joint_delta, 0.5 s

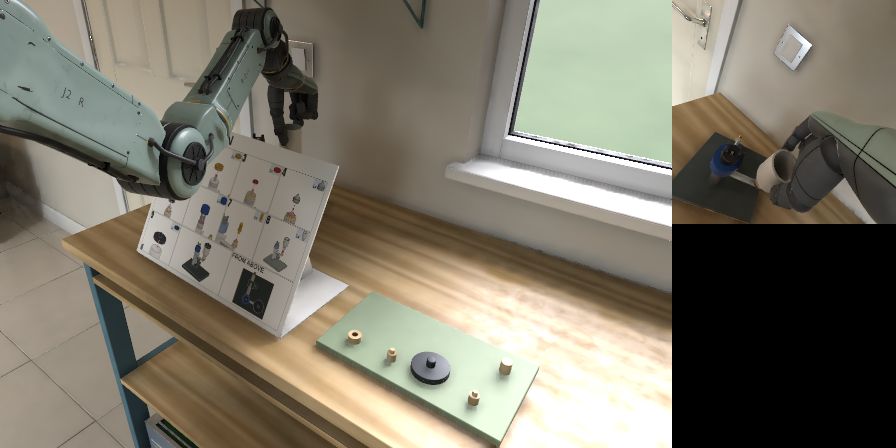R joints -29 44 74 -7 -80 11, 752 357 218, 3 1 -100, 96 28 3, 29, tips 14 22 148, 24 87 150, 8 54 84, -13 50 75. Torso joints 692. Camera 85 -442 565, 62 61 -49, 71 -71 2

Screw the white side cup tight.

R500501499500499500507t499495500i502505500m500500499r500500500
